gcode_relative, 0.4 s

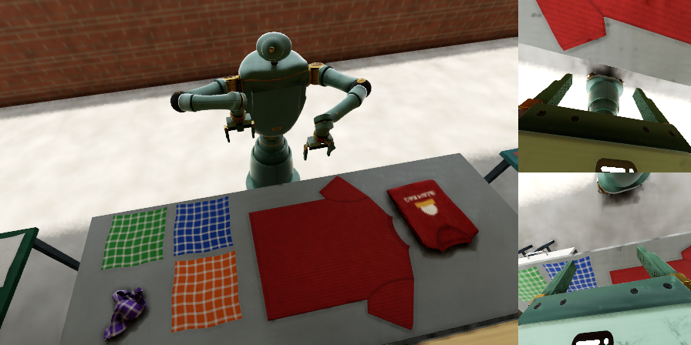R 392 -243 1102, -1 0 -100, 0 100 0, 110. L 520 110 1016, 0 0 -100, 0 -100 0, 110. Base. Camera 1296 -301 1955, -61 9 -78, 20 98 -4

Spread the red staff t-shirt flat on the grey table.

T1 G91 G1 X-0.1 Y-0.1 Z-35.9
T2 G91 G1 X-0.7 Y-0.2 Z-35.5
